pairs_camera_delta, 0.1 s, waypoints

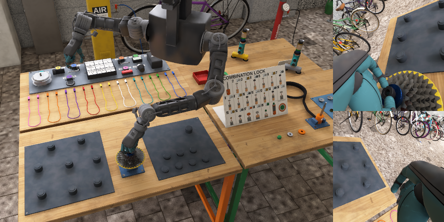R -472 -240 1678, -1 75 66, -60 52 -61, 38, tips 15 11 114, 15 83 114, 6 44 74, -10 40 66. L -177 196 1570, -3 74 67, 66 -49 57, 8, tips 18 -31 106, 18 -63 108, 6 -45 63, -10 -43 56. Base. Camera 1303, 2 -76 -65

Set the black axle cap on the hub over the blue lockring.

R: position x=+0 y=-1 z=+0 rotation rx=+0.1 ry=-0.4 rz=-0.6 grip=+1 thumb thumb_x=+0 thumb_y=+0 thumb_z=+0 index index_x=+0 index_y=-1 index_z=+0 middle middle_x=+0 middle_y=+0 middle_z=+0 ring ring_x=+0 ring_y=+0 ring_z=-1 | L: position x=+0 y=+2 z=+1 rotation rx=-0.5 ry=+0.7 rz=-0.2 grip=+4 thumb thumb_x=+0 thumb_y=+4 thumb_z=+1 index index_x=+0 index_y=-3 index_z=+0 middle middle_x=+0 middle_y=+1 middle_z=+0 ring ring_x=+0 ring_y=+1 ring_z=+0 | base forward=+0 left=+0 turn_left=+0.0
